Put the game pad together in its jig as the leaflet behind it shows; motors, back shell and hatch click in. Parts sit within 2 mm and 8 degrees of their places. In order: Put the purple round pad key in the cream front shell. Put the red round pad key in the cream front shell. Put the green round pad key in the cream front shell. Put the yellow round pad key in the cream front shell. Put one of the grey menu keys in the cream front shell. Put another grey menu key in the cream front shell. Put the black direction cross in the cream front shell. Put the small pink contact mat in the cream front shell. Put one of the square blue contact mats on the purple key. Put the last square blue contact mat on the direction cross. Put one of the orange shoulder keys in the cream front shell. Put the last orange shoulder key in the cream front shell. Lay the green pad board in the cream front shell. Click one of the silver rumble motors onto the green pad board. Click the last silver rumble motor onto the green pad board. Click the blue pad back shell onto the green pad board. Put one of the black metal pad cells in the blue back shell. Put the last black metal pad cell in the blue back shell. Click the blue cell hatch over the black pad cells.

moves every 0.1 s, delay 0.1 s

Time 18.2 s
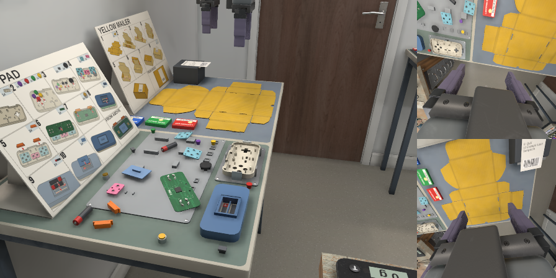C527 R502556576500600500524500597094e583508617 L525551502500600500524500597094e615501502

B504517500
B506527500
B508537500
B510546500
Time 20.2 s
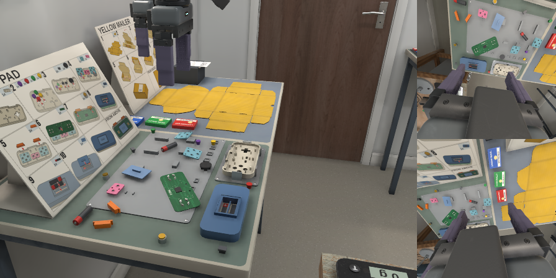C527 R463556493500600500523500597094e543508535 L485551420500600500523500597094e575501420

hold
hold
hold
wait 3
Re501500495
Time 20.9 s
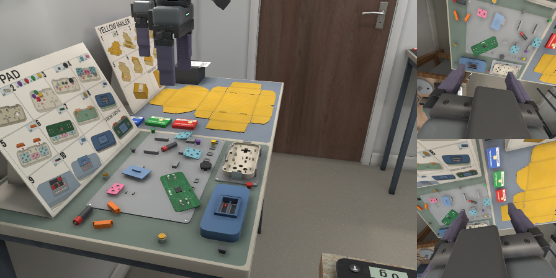C527 R463556494500600500523500597094e543508535 L486551420500600500523500597094e575501420

hold
R500500501 L500510501500500500460
R501500504 L500532503500501500460
R503500510 L501546509500502500460
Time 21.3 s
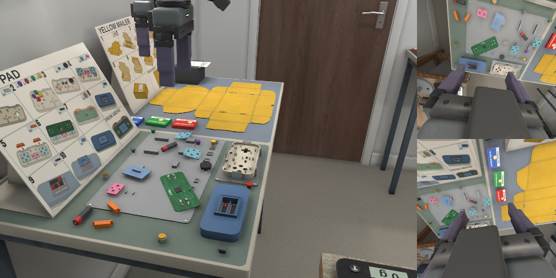C527 R463555493500600500523500597094e543508534 L486553420500600500523500597094e575501421

R506500518 L503544518500504500500
R509500526e516504505 L504539526500506500460
R511500534 L505538533500508501460
R511501539 L505537538500509501469
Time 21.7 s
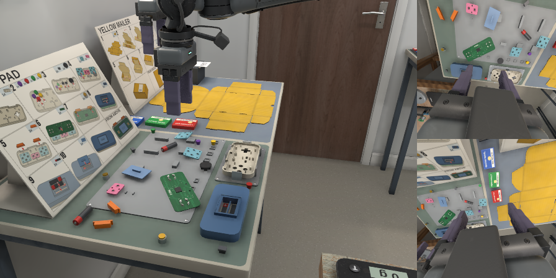C527 R465555501500600500523500597094e548509536 L487572428501600500529500596054e575502424

R512501541 L505537540500509500500
R512500540 L504535539500509500500
R512500541 L505533539501509500500
R512500541 L505530540501509500500
